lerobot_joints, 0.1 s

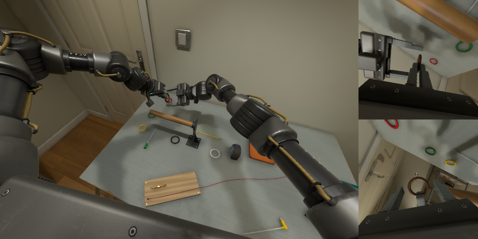R joints 74 -13 -65 22 -50 23 -5, 667 198 176, 9 90 -42, -82 -18 -55, 77. L joints 105 41 -120 103 -33 -12 151, 650 217 197, 53 -34 -77, 6 93 -37, 8. Torso joints 758. Camera 126 17 650, 63 14 -76, 22 -98 0
{"right_j1.pos": 73.7, "right_j2.pos": -13.5, "right_j3.pos": -64.8, "right_j4.pos": 21.6, "right_j5.pos": -49.7, "right_j6.pos": 23.3, "right_j7.pos": -5.3, "right_grip.pos": 70, "left_j1.pos": 104.5, "left_j2.pos": 41.2, "left_j3.pos": -119.8, "left_j4.pos": 102.6, "left_j5.pos": -32.8, "left_j6.pos": -11.7, "left_j7.pos": 151.3, "left_grip.pos": 7, "t1.pos": 758.1}

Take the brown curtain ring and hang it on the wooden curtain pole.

{"right_j1.pos": 72.8, "right_j2.pos": -11.9, "right_j3.pos": -62.1, "right_j4.pos": 25.0, "right_j5.pos": -51.0, "right_j6.pos": 20.4, "right_j7.pos": -5.8, "right_grip.pos": 70, "left_j1.pos": 104.5, "left_j2.pos": 41.1, "left_j3.pos": -119.8, "left_j4.pos": 102.6, "left_j5.pos": -32.9, "left_j6.pos": -11.7, "left_j7.pos": 151.3, "left_grip.pos": 0, "t1.pos": 758.1}
